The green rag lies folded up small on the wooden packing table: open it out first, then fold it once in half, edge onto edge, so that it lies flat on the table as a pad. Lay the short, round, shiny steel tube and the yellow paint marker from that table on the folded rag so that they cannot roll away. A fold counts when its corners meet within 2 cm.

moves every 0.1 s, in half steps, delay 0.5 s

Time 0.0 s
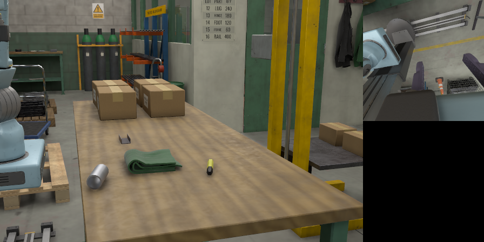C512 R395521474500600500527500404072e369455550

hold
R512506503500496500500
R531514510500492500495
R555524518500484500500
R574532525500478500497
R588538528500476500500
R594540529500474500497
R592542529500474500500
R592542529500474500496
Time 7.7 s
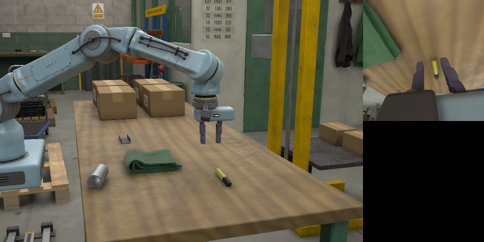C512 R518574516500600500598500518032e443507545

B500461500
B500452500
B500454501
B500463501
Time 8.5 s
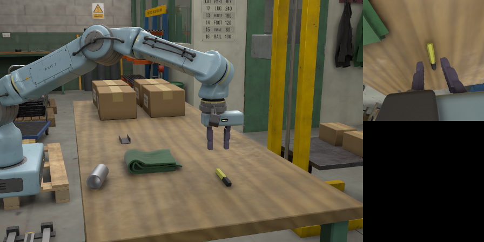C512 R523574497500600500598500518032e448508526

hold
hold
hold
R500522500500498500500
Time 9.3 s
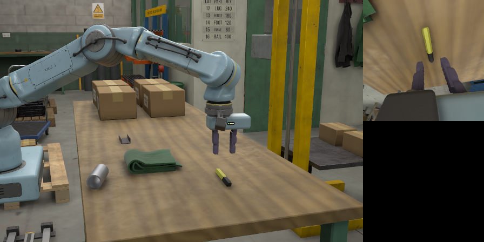C512 R525574492500600500598500518032e450508521

R500536500500500500484
R504516500
R508506501500500500477
R508500503
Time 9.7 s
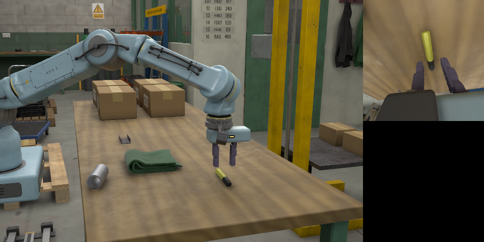C512 R525584492500600500598500521032e451510521

R506500502
hold
R502500500
hold
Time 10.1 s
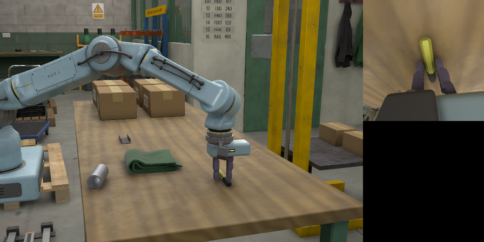C512 R526591493499600500598501521017e453514521

hold
R500486500
R500470500
R500462500
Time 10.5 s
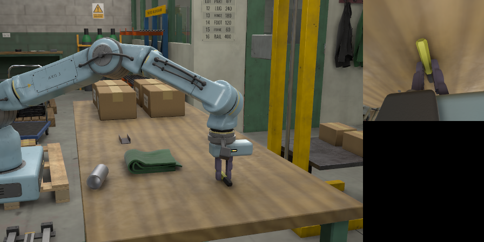C512 R527591493499600500598501521015e454516520

R500468500
R500480500
hold
hold
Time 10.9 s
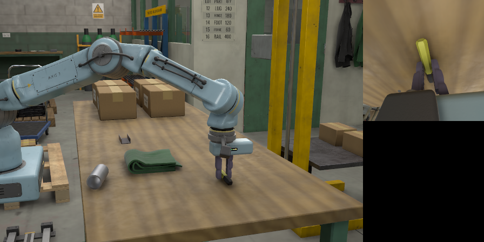C512 R527588493500600500598501521015e453515520

hold
B500496500
B500485500
B500469500
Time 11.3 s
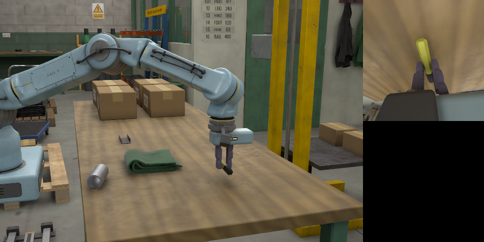C512 R527584493500600500598500521015e453513521

B500457500
B500452500
B500455500
B500465500
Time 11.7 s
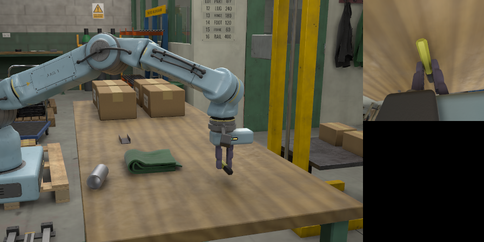C512 R527584491500600500598501521015e453513518

B500480500
hold
hold
hold
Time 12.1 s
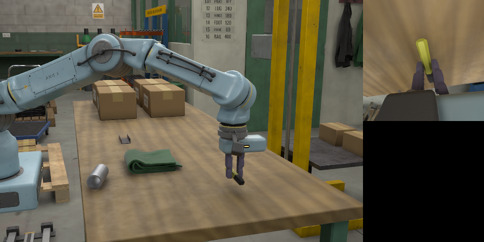C512 R532584474499600500598501521015e457513504

hold
hold
hold
R500512500
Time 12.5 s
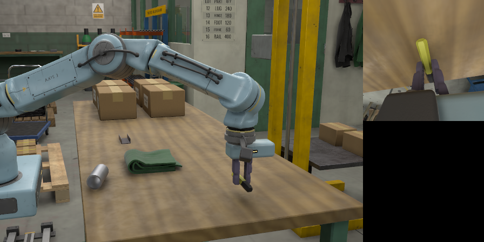C512 R534584467499600500598501521015e460513494

R500524500
R500528500
R500522500
R500520500
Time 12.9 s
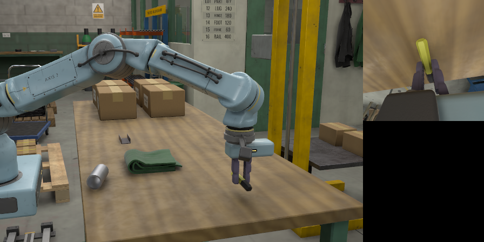C512 R534584467499600500598501521015e460513495

R500518500
R500510500
hold
hold
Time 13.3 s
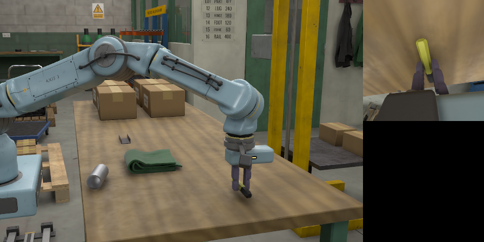C512 R534589467499600500598501521015e461515495

R496500500500500500513
R492500499
hold
R498496500
